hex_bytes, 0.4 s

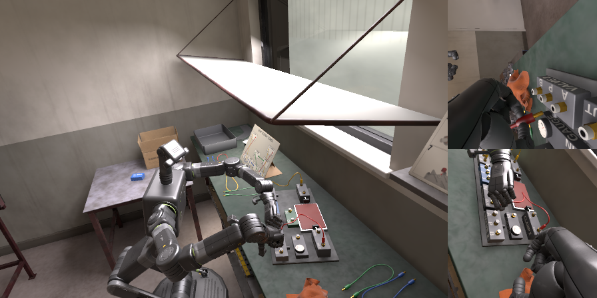R 62 800 778, -2 100 2, 65 0 76, 14, tips 17 26 106, 17 67 107, 6 44 74, -10 40 66, -21 39 60. L 154 917 1001, 62 68 -39, 53 0 85, 1, tips 18 -34 106, 19 -56 107, 7 -45 62, -10 -43 55, -22 -42 50. Base. Camera 1025, -6 42 90, 99 13 0

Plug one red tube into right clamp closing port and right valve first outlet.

800800800800800800D9F8008008008008008008008008008008008008008008008657E186E7FE736800FE6800800800800800800800800800800800800800800800800800800
